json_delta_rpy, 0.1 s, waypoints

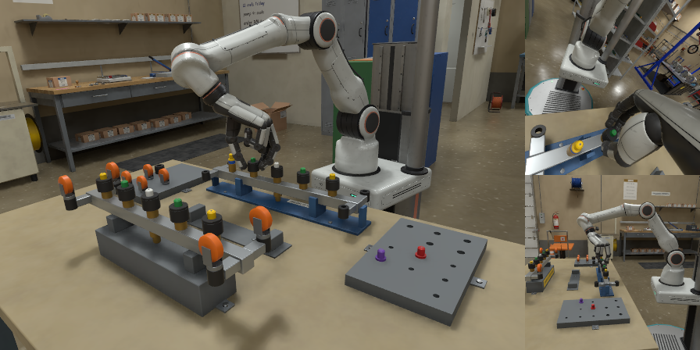R 544 39 106, -1 0 -100, -86 52 0, 29, tips 21 43 177, 34 93 178, 8 92 178, -14 61 80, -32 59 72. Base. Camera 1085 815 402, -56 -76 -33, -79 61 -5

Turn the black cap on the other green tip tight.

{"arm": {"position": {"x": 0.6, "y": 0.5, "z": -1.0}, "rotation": {"roll": 0.2, "pitch": -0.1, "yaw": 25.9}, "grip": 0.26, "thumb": {"thumb_x": 0.1, "thumb_y": -4.4, "thumb_z": 0.0}, "index": {"index_x": 0.0, "index_y": 2.0, "index_z": 0.0}, "middle": {"middle_x": 0.0, "middle_y": 4.1, "middle_z": -0.1}, "ring": {"ring_x": 0.0, "ring_y": -2.0, "ring_z": 6.0}, "little": {"little_x": 0.8, "little_y": -3.3, "little_z": 7.5}}, "base": {"forward": -0.1, "left": -0.2, "turn_left": 0.0}}
